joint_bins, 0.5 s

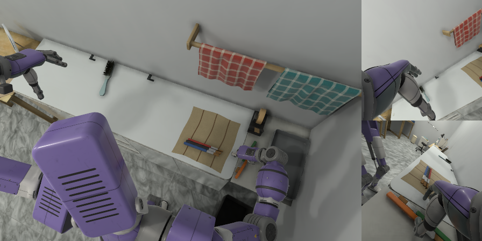R joints 43 44 -24 74 86 -82 -86, 438 -290 816, 0 0 -100, 5 100 0, 35, tips 16 14 111, 15 83 117, 6 43 74, -10 40 66. L joints 43 119 25 104 120 -92 24, 309 349 1402, 0 0 -100, -100 0 0, 96, tips 15 12 123, 21 -106 124, 4 -106 125, -13 -107 122. Torso joints 485. Base. Camera 144 -190 1965, 30 21 -93, 39 -92 -8

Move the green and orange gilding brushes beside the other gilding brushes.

127 130 131 125 130 130 129 66 128 131 127 128 123 125 128 128 128 128 128 128 128 128 128 128 128 128 128 255 128 128 128 128 128 128 128 128 128 128 128 128 128 128 128 128
